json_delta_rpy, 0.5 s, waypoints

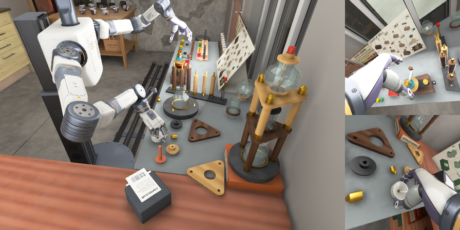R 417 -322 28, 0 0 -100, 73 -68 0, 65, tips 15 6 125, 24 87 126, 6 86 125, -10 41 66, -22 39 59. L 582 227 283, 0 0 -100, -100 0 0, 96, tips 15 12 123, 23 -106 124, 6 -106 125, -10 -40 66, -21 -39 60. Base. Camera 425 -1056 710, 7 79 -61, 100 -9 0

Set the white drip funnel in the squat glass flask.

{"right": {"position": {"x": -0.3, "y": 0.2, "z": -3.0}, "grip": 0.51, "thumb": {"thumb_x": 0.1, "thumb_y": 7.8, "thumb_z": 0.0}, "index": {"index_x": 0.0, "index_y": -9.3, "index_z": 0.0}, "middle": {"middle_x": 0.0, "middle_y": -10.0, "middle_z": 0.1}, "ring": {"ring_x": 0.0, "ring_y": -0.1, "ring_z": -0.8}, "little": {"little_x": 0.3, "little_y": 0.0, "little_z": -0.6}}, "left": {"position": {"x": -0.1, "y": 0.1, "z": -0.1}, "thumb": {"thumb_x": 0.0, "thumb_y": -0.3, "thumb_z": 0.1}, "index": {"index_x": -0.6, "index_y": -0.1, "index_z": 0.0}, "middle": {"middle_x": -0.5, "middle_y": 0.0, "middle_z": 0.0}, "ring": {"ring_x": 0.0, "ring_y": -0.1, "ring_z": -0.2}, "little": {"little_x": 0.1, "little_y": 0.0, "little_z": -0.1}}, "base": {"forward": 0.0, "left": -0.1, "turn_left": 0.0}}
